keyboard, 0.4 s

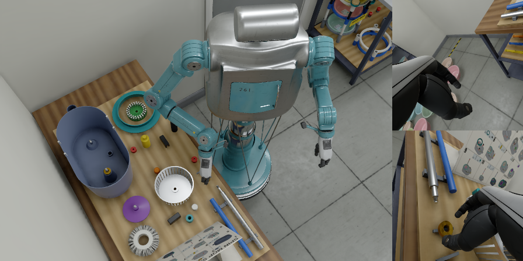R 22 1721 652, 0 100 0, -15 0 -99, 27, tips 15 18 124, 15 76 126, 6 44 74. L 501 1587 677, 0 100 0, -17 0 99, 22, tips 15 -21 124, 15 -72 125, 6 -43 74. Base. Camera 1775, -1 89 46, 100 2 0

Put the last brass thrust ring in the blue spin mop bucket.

R> f21 x2 thumb 1 1 0 index 0 -2 0 middle -1 0 1
